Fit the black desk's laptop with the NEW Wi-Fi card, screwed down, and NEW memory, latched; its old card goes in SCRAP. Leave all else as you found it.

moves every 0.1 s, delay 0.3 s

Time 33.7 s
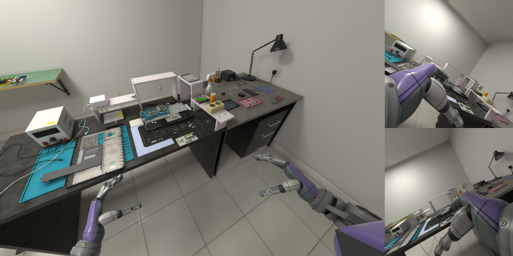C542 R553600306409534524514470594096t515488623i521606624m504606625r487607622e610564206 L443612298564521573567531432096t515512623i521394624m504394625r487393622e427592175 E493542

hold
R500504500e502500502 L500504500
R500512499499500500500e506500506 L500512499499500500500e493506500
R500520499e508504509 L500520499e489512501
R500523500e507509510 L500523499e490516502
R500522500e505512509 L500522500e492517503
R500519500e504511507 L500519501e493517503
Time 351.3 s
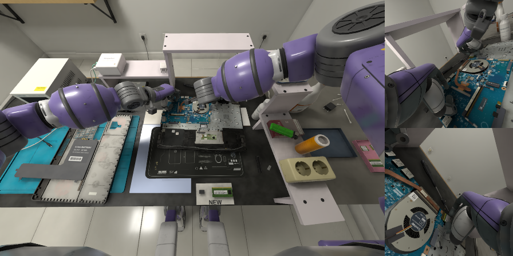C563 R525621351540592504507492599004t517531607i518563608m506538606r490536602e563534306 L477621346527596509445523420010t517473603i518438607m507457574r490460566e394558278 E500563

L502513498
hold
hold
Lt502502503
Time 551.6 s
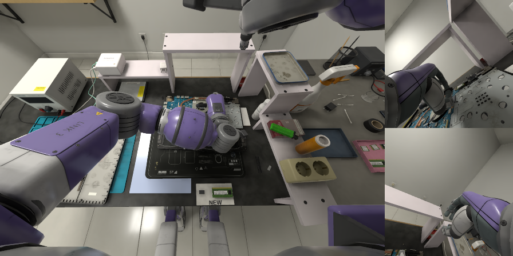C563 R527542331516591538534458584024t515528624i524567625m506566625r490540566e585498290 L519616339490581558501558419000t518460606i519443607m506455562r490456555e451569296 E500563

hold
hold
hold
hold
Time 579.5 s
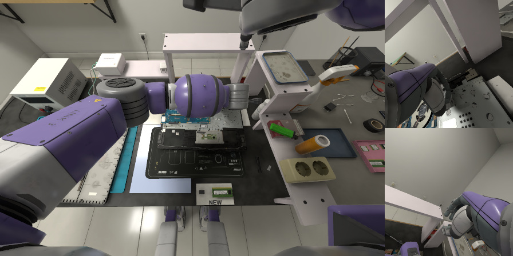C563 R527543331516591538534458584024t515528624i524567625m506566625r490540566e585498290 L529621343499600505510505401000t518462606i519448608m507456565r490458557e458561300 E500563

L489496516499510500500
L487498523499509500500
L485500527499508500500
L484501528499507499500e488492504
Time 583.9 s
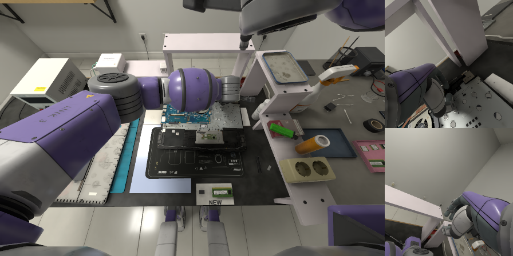C563 R527543331516591538534458584024t515528624i524567625m506566625r490540566e585498290 L531622348501600503486503401005t518468606i518438608m507457574r490459566e455559301 E500563

hold
L500502501
L500503501
L501504500
L501503500
L500504500
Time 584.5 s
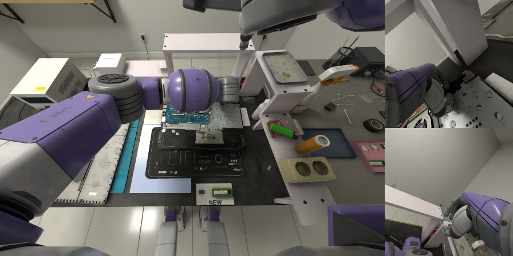C563 R527543331516591538534458584024t515528624i524567625m506566625r490540566e585498290 L531622348501600503486503401005t518468606i518438608m507457574r490459566e455559301 E500563

L500504499i499500501
L500504499
hold
hold
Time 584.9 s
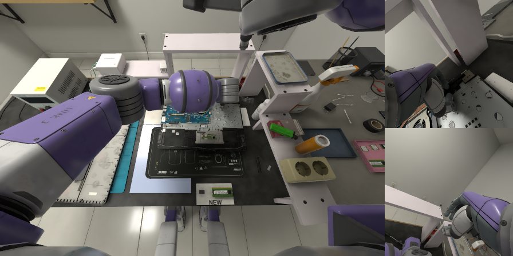C563 R527543331516591538534458584024t515528624i524567625m506566625r490540566e585498290 L531623348501600504486504401005t518468606i518439607m507457574r490459566e455560301 E500563

Lt500498501i500501502
Lt500495500i500504501
hold
Lt500497500i501505501
Li500504501
Lt500499500i500504501
Lt500498500i500504500
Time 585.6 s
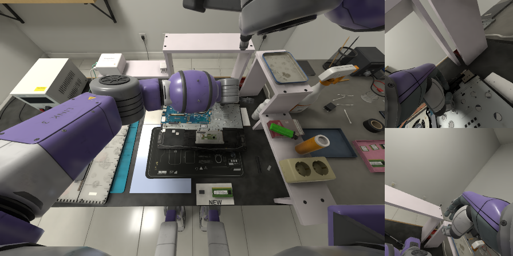C563 R527543331516591538534458584024t515528624i524567625m506566625r490540566e585498290 L531623348501600504486504401000t518464606i518442607m507457574r490459566e455560301 E500563

Lt500498500
Lt500496500
Lt500496500
Lt500498500i500500501
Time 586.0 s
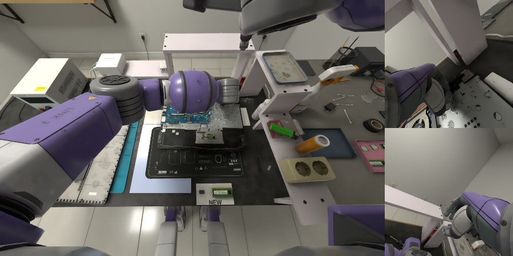C563 R527543331516591538534458584024t515528624i524567625m506566625r490540566e585498290 L531623348501600504486504401000t518462606i519447608m507457574r490459566e455560301 E500563

Lt500499499i500502499r500500499
Lt501498498i501504498m500500497r500500497
hold
Lt501497498i501504498m500500497r500500497
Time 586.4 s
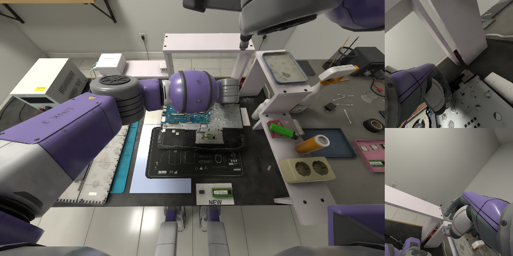C563 R527543331516591538534458584024t515528624i524567625m506566625r490540566e585498290 L531623348501600504486504401000t517460607i519447608m507457574r490459566e455560301 E500563

Lm500500497r500500497
Lm500500497
Lm500500497r500500497
L500501499
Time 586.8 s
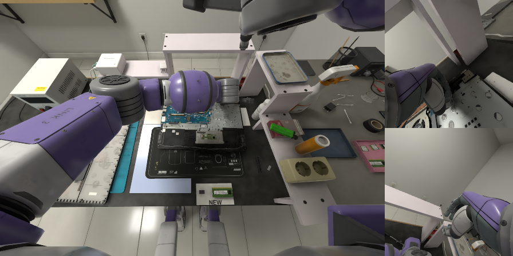C563 R527543331516591538534458584024t515528624i524567625m506566625r490540566e585498290 L531623348501600504486504401000t518460606i519448608m507457571r490459563e455560301 E500563

L500498499m500500497r500499498
L500497500
L499496501
L500494500m500499499r500499499
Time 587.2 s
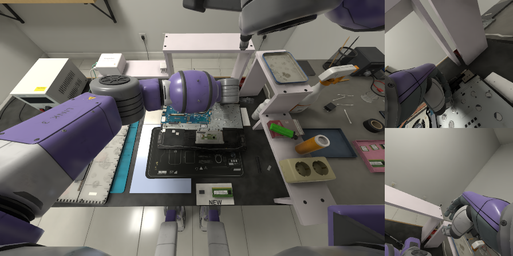C563 R527543331516591538534458584024t515528624i524567625m506566625r490540566e585498290 L531623348501600504486504401000t518460606i519448608m507457567r490459559e455560301 E500563

L499492500
L496492504
L492494510500501500500
L486497516500502500500
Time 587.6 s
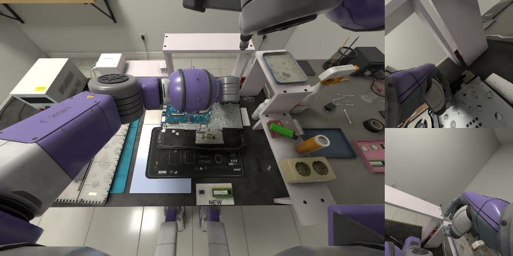C563 R527543331516591538534458584024t515528624i524567625m506566625r490540566e585498290 L531621348501600503486504401000t518460606i520448608m507456565r490458558e455559301 E500563

L481499521500503500500e487493504
L479500523500503500500e487492504
L480500523500503500500
L482502520500502500500
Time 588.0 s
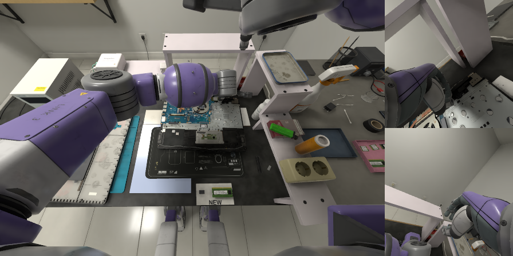C563 R527543331516591538534458584024t515528624i524567625m506566625r490540566e585498290 L527619352501600503484504401000t518460606i520448608m507456565r490458557e452557302 E500563

L485503517500502500500
L491505511
L496507505
L499507501
